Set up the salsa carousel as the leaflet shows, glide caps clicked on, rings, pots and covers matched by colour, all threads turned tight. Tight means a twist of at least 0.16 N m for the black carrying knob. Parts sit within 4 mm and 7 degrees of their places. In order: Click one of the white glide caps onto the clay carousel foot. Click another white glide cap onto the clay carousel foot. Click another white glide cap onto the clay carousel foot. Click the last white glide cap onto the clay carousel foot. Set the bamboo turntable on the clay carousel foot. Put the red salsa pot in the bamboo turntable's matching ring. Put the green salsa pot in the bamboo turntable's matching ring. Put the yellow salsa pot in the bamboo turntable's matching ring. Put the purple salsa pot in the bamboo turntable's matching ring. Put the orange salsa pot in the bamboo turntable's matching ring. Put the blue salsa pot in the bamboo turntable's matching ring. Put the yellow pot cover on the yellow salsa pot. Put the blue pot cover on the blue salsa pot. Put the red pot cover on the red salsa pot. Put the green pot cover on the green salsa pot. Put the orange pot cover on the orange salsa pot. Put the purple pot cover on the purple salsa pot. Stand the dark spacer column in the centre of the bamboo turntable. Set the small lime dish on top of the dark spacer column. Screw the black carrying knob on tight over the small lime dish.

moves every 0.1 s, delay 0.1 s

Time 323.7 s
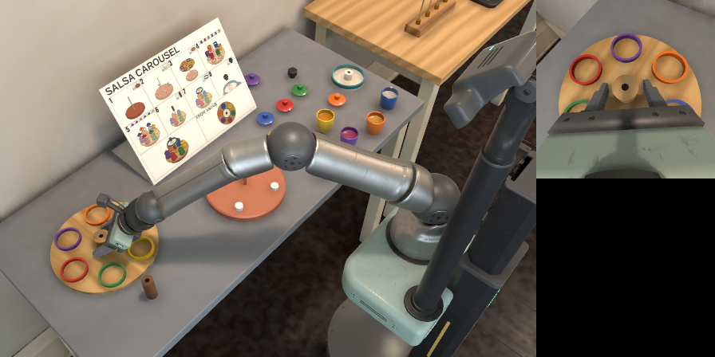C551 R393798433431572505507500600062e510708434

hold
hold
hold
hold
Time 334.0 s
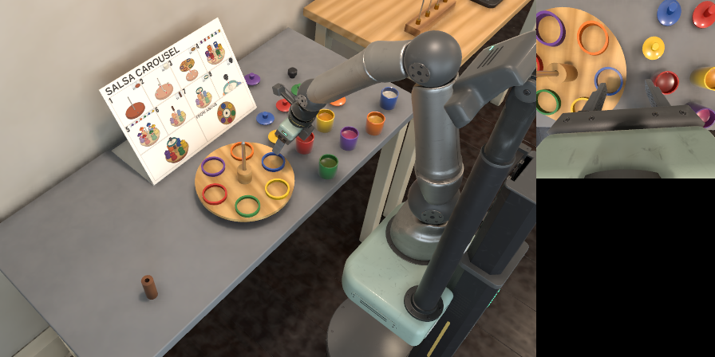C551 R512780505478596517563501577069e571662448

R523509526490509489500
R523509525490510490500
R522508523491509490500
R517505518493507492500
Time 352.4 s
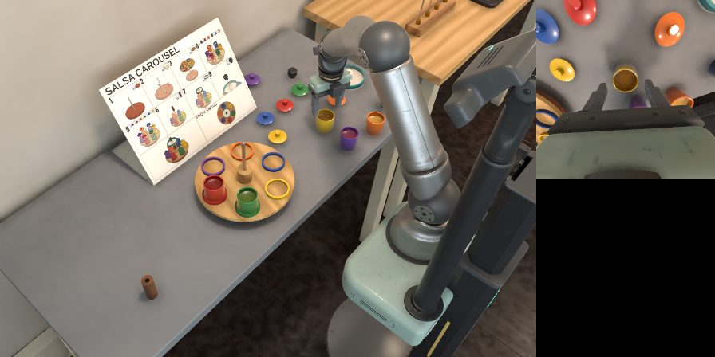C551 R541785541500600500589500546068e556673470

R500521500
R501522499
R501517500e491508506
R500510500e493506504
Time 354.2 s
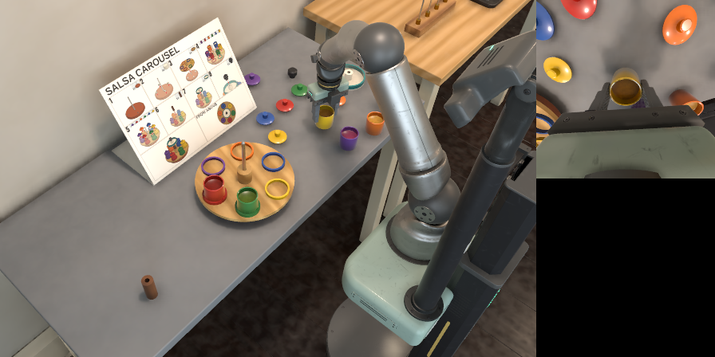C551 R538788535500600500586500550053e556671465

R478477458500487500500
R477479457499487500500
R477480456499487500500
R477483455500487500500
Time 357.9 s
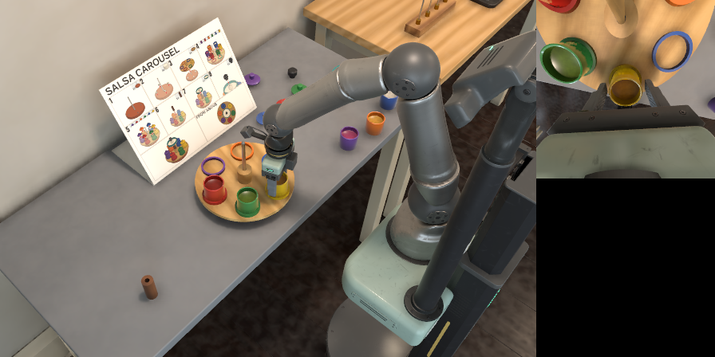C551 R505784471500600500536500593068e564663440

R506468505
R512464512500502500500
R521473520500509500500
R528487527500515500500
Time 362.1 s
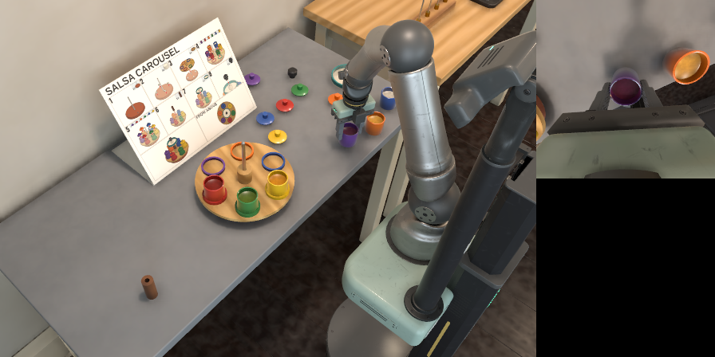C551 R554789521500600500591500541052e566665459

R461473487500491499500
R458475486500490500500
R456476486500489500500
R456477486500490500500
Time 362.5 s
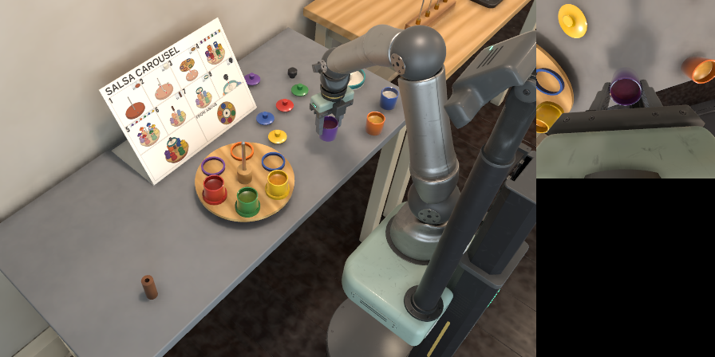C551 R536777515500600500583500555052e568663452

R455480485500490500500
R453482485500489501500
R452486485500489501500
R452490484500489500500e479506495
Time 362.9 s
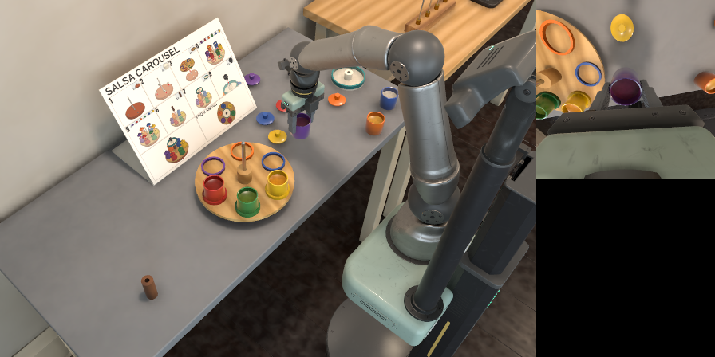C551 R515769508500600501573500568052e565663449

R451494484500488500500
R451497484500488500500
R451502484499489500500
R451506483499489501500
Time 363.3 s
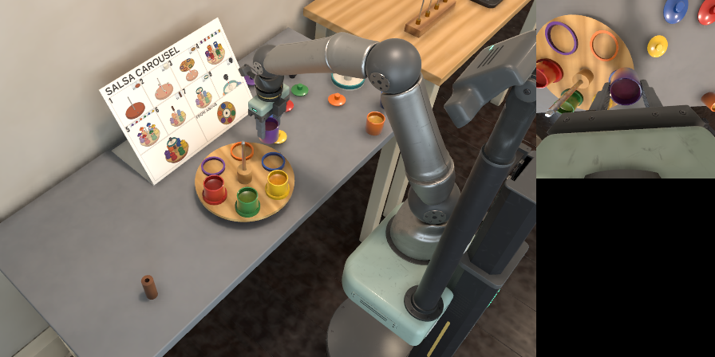C551 R491769500501600500558500581052e553668447

R452510484500489501500
R453511485500489501500
R452512485500489500500
R455512485500489500500
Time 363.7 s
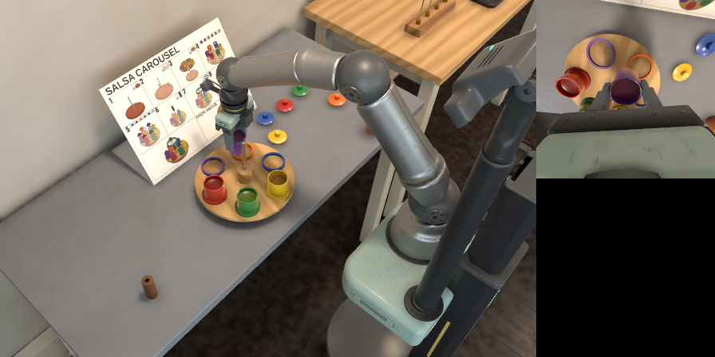C551 R472773494501600500546500589052e540676448

R465510488500491501500
R477506493500495501500
R489503497500498501500
R496501498
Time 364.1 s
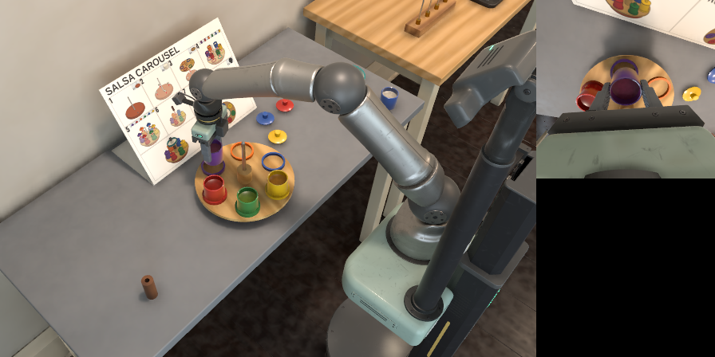C551 R461776490500600500537500593052e533681448

hold
hold
hold
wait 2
R501506500e496503497
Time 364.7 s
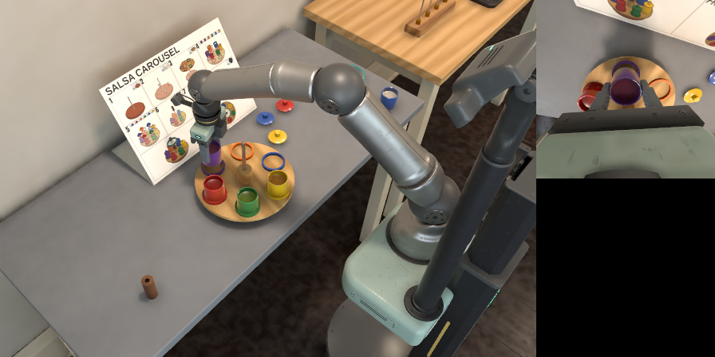C551 R461776490500600500537501593052e533681448

R501512500
R500514500
R501512501
R501511500
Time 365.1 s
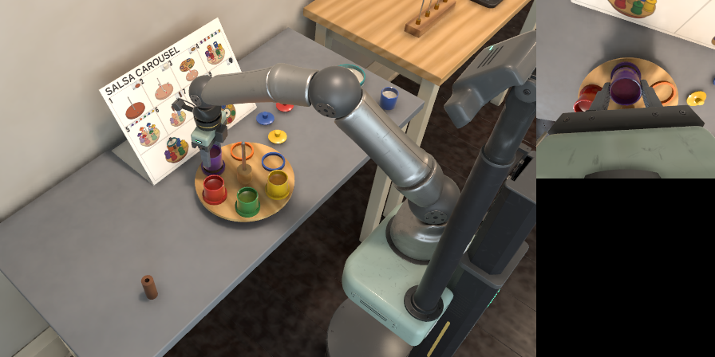C551 R461782490500600500537501593052e531683448

R500509500
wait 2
R500500500
hold
R500500500500500500516
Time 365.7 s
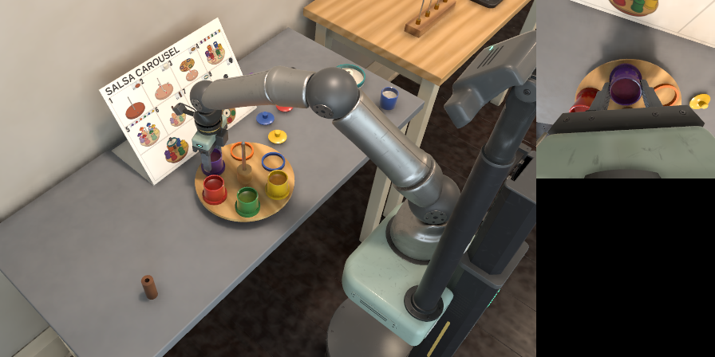C551 R461784490500600500537500593052e530684448

hold
hold
hold
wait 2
R500490500
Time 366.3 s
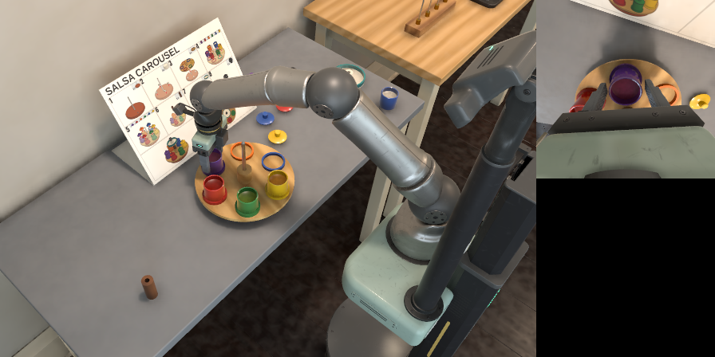C551 R461784490500600500537500593068e530684448

R502479501
R510469504
R519466508500502499500
R531478513500508499500
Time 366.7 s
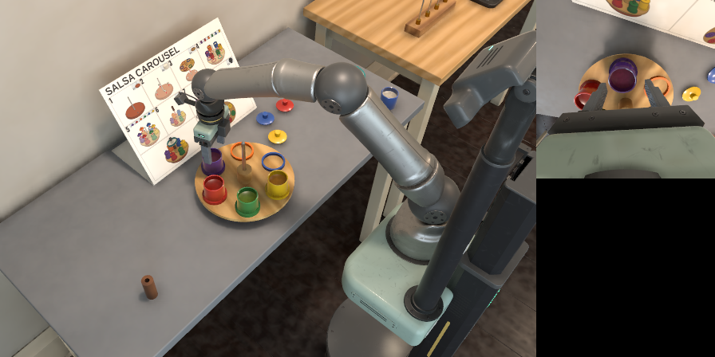C551 R466772492500600500538500592068e536678448

R541495516500513500500
R546504519500513500500
R548506519500513500500
R549507520500513500500
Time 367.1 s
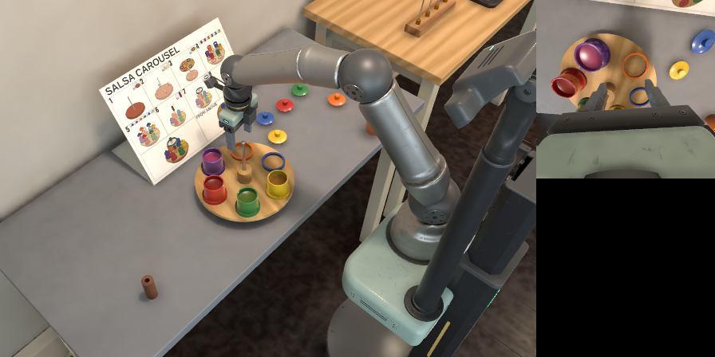C551 R485772500500600500556500583068e547671449

R549506519500512499500
R549506520500512499500
R549507520500512500500e516493502
R549507520500512500500
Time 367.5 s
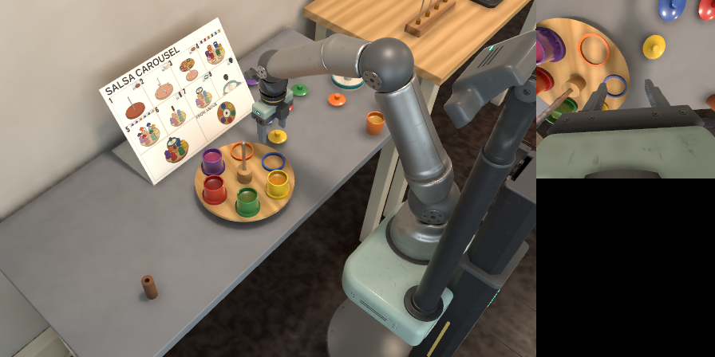C551 R510776510499600500572501569068e556667450

R548507519500512499500
R549506520500513499500
R549506520500513500500
R549507519500512500500
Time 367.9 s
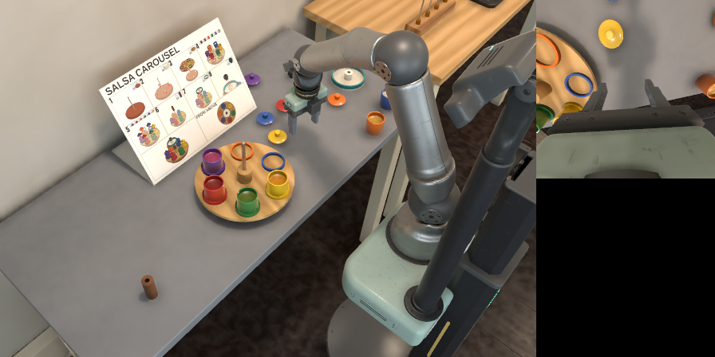C551 R529778518500600500583501556068e562665453

R549507519500512499500
R549506520500512499500
R549507520501512500500
R549507520501513500500
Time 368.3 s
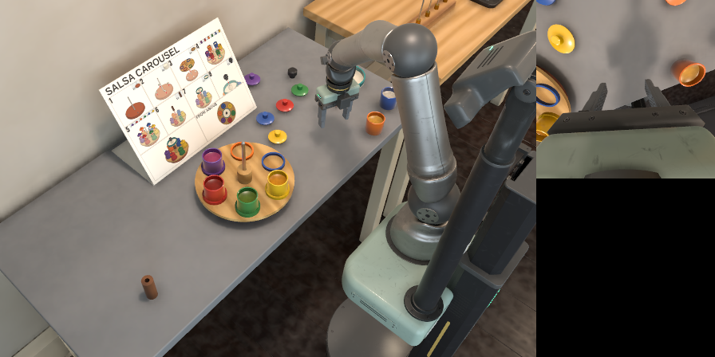C551 R551781527500600500592500539068e566665458

R548507519500512499500
R548506520500512499500
R547506519500512500500
R537505515500509500500e499506516
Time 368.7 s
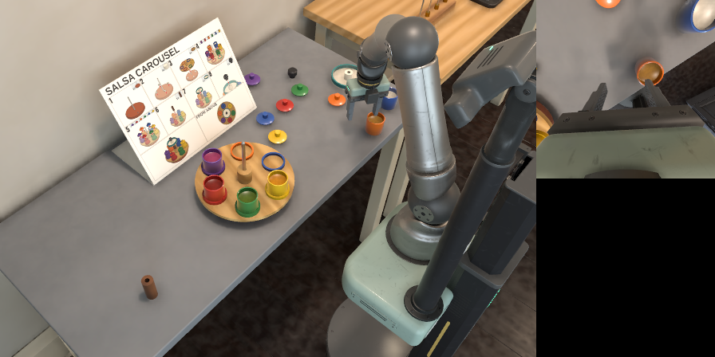C551 R572784535500600500598500521068e568667467

R525503510500506500500
R512502504
hold
R499500500
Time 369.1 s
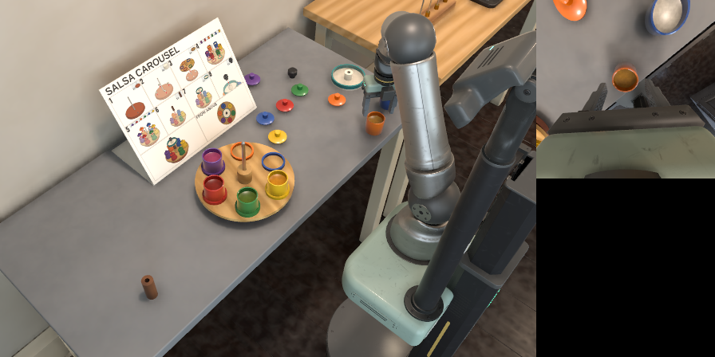C551 R579785538500600500599500516068e568668470

R499500500500501499500
hold
R500500500500500500500
hold
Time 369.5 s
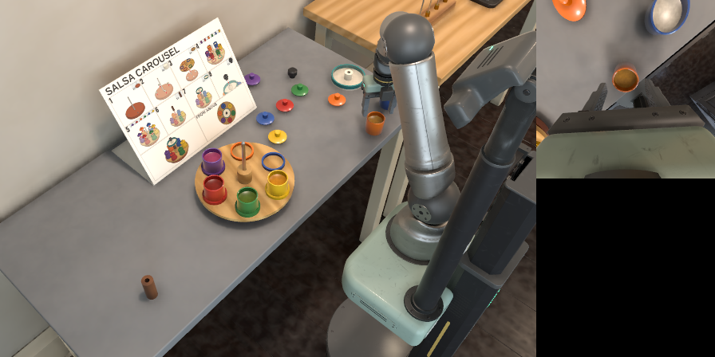C551 R579785538500600500599500515068e567668470

hold
hold
R500507500
R500515501
R500520501
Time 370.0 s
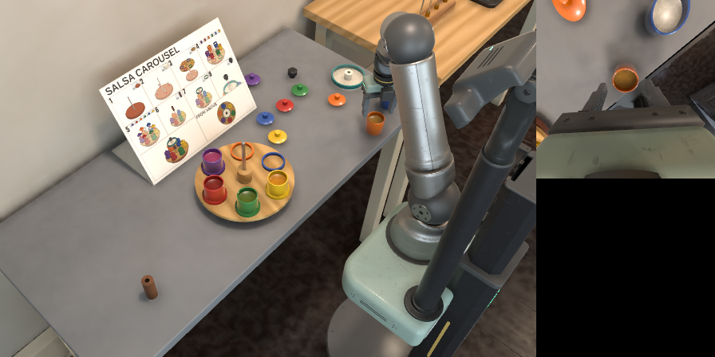C551 R578787538500600500599500516068e566669472

R500522500
R500517500
R500510500
R500504499
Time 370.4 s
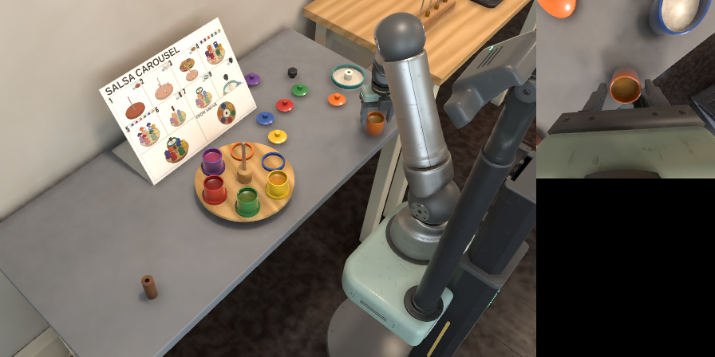C551 R578795538500600500599500515068e564672477

hold
R500500500
R500500501500500500473
hold
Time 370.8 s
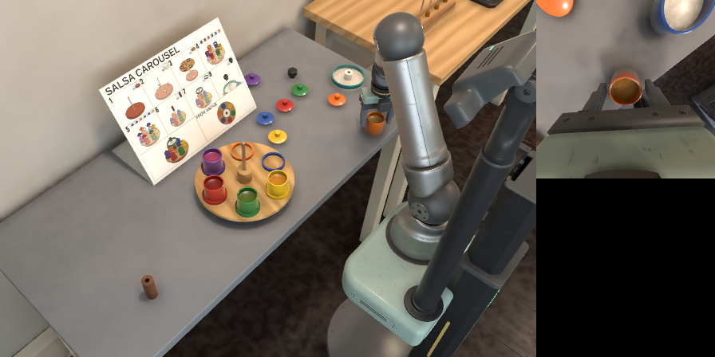C551 R578796538500600500599500515063e564672477

R500500500
hold
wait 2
R499490499
R494481498500499500500
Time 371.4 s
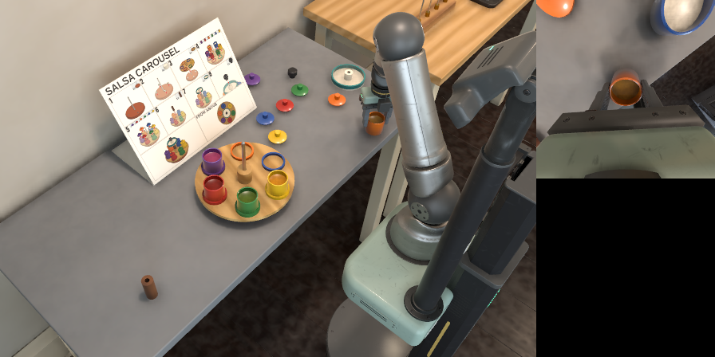C551 R578793538500600500599500516053e565672476

R480480493501495500500
R465484488500491500500
R456487485500488500500
R452489484500487500500
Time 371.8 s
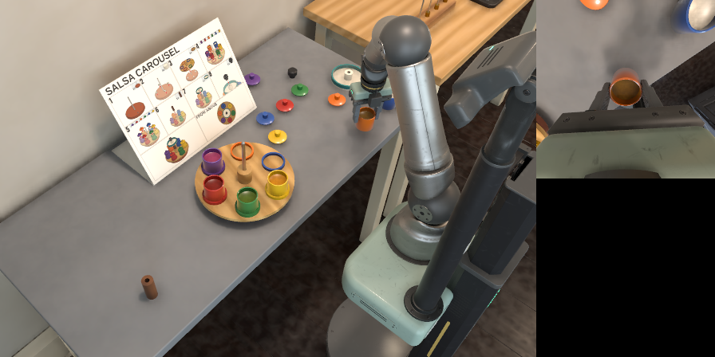C551 R565787534500600500596500528053e565668466

R450491483500487500500
R450491483500488500500
R451491483499488500500
R451491484499487501500e489500488
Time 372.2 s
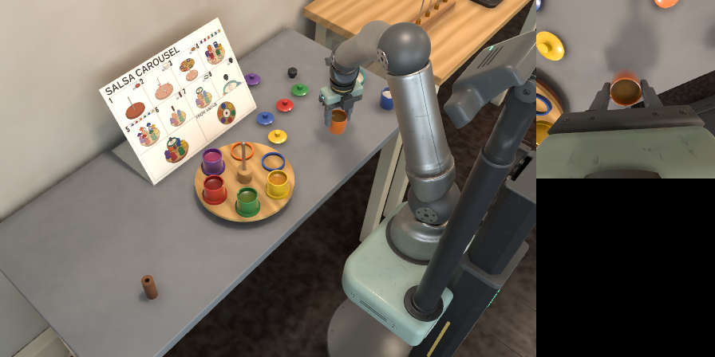C551 R543783526501600500589499545053e562666459

R450491484500487501500
R450491483500487500500
R451491483500487500500
R451491484500488500500
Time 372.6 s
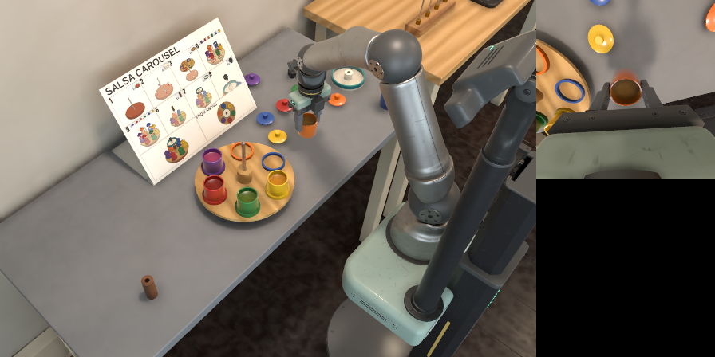C551 R518778517501600500577499564053e557667454

R451491483500488500500
R451491483500487501500
R451491484500487501500
R451491484500487500500
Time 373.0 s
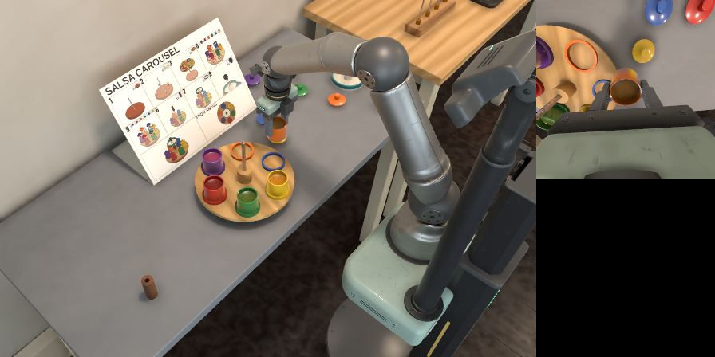C551 R496774510500600500563499578053e550670452

R454492484500487500500
R459495486500488500500
R472505491500493500500
R485513495
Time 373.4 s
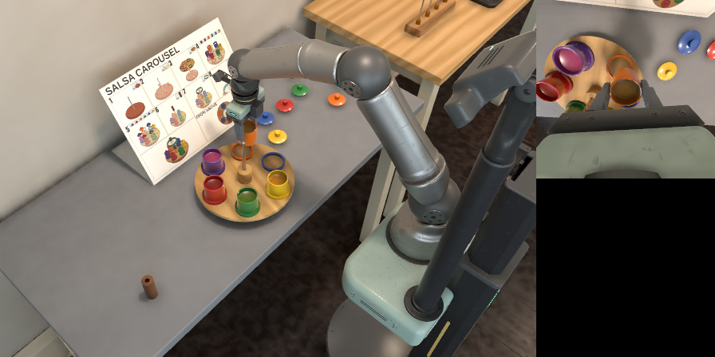C551 R482774504501600500551499586053e542675451

R495509498500500501500
R499503500
hold
hold
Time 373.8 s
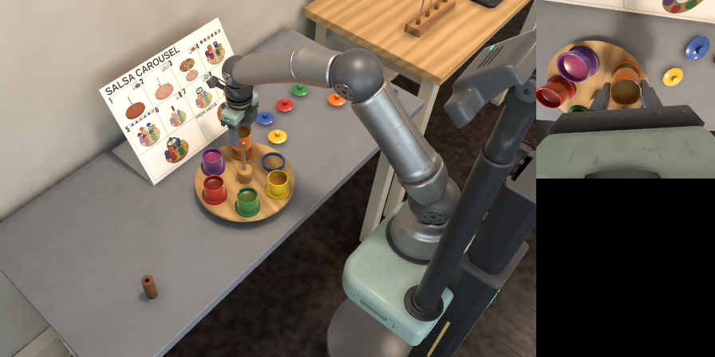C551 R480777504500600500551500586053e541676452

hold
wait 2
R500506500e496503498
R500512500
R500514500
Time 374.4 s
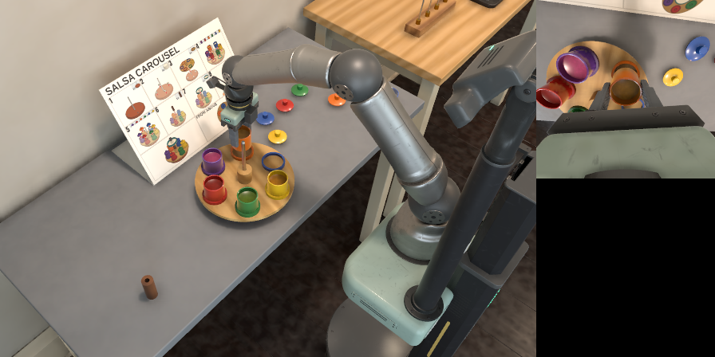C551 R480779504500600500551500586053e539677451

R501513500
R500511500
R500508500
R500504500
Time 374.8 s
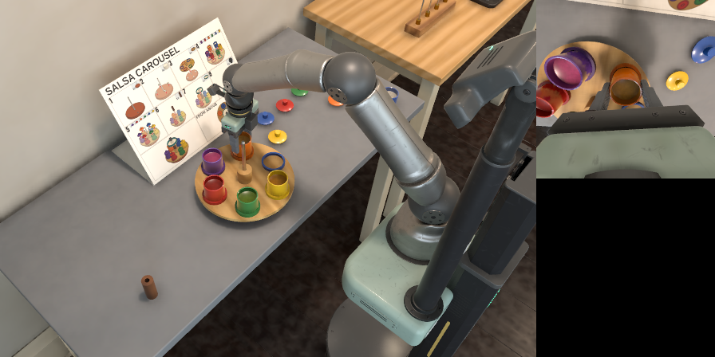C551 R480784504500600500551500586053e538678452

hold
hold
R500501500500500500515
hold
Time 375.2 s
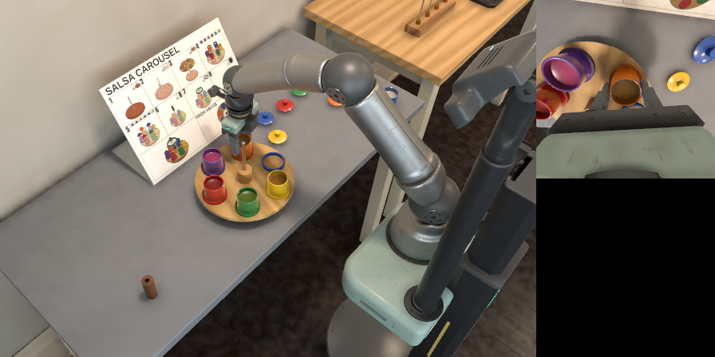C551 R480785504500600500551500586068e537678452

hold
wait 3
R500490500
R501478501
R509468505
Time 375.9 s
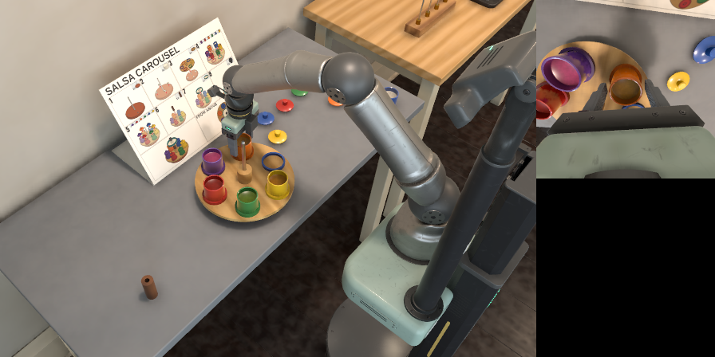C551 R480782504500600500551500586068e539677452

R519466510500502500500
R531478516500508500500
R540495521499513500500
R544504524499513500500
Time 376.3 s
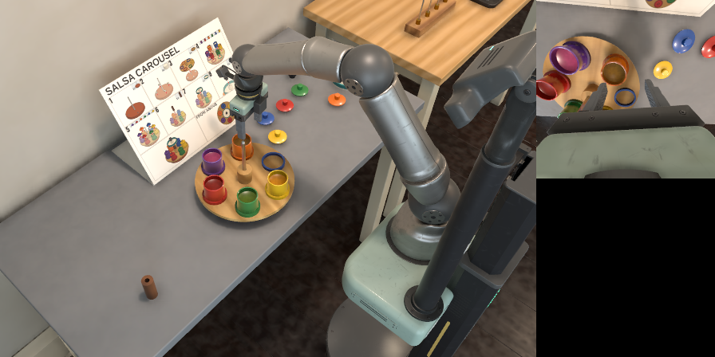C551 R491771510500600500558500581068e549671453

R546506525500512500500
R547507525500512500500e511495506
R547507525500513500500
R546507525500512499500
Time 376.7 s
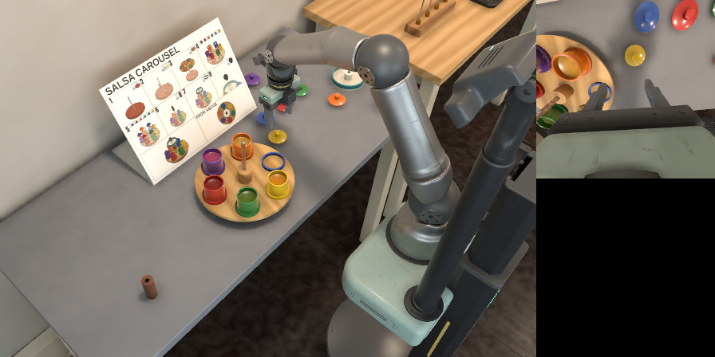C551 R511773521500600500573501569068e554669456

R547507525500512499500
R547507526501512500500
R547506525501512500500
R547506525500512500500
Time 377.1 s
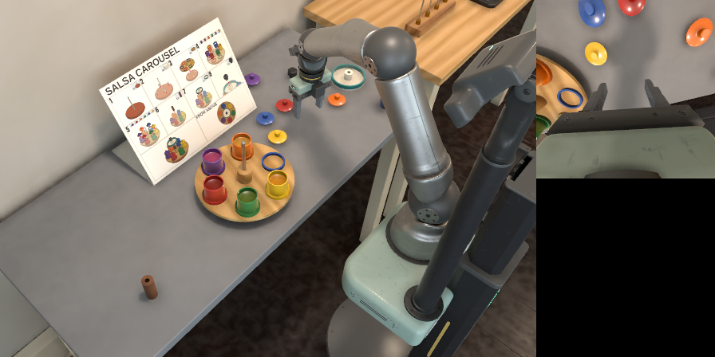C551 R532776533500600500584500554068e558669462

R546507525500512500500
R547507526500512500500
R547507525500512499500e501507520
R547507525500513499500e501509521
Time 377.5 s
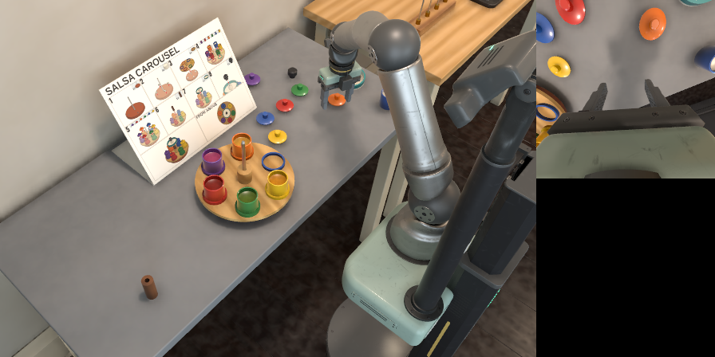C551 R553779544500600500593500537068e560671470

R546506525500512500500e504509523
R547506526500512500500
R547507525501512500500
R547507525501512500500
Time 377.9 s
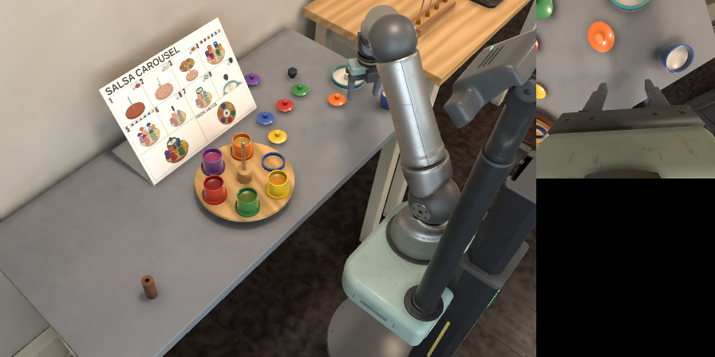C551 R573782556500600500598500519068e563675482

R545506524500512500500
R534505519500509500500
R523503512500506500500
R512501506
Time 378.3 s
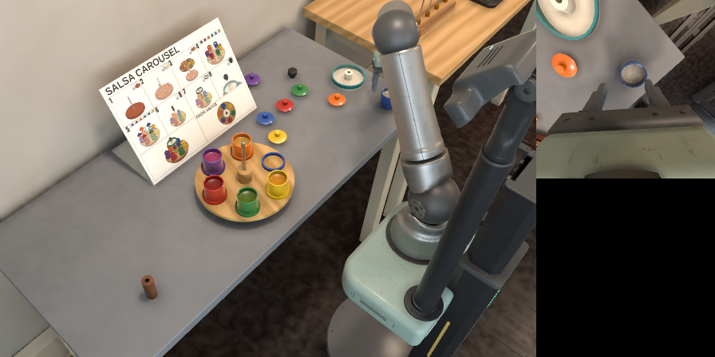C551 R591785565499600500600501503068e567680492

R504501503501501499500
hold
hold
hold
